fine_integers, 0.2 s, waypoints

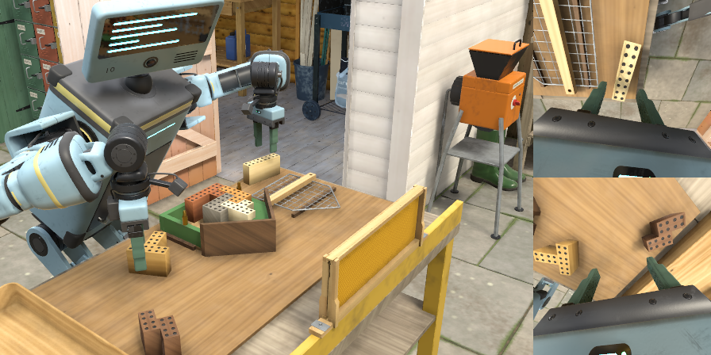R 449 -434 160, 1 1 -100, 63 -78 0, 83. L 371 249 110, 0 0 -100, -93 38 0, 53. Base. Camera 1091 -1177 754, -41 81 -42, 90 45 -1
44850,-43361,16040,-29596,-10416,-114,8313,37112,24893,11045,-17510,26073,7,5339,0,0,0

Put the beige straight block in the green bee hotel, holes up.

44881,-47468,16038,-29129,-11948,1,8313,37140,24941,11032,-17540,26044,0,5339,-20,2,1
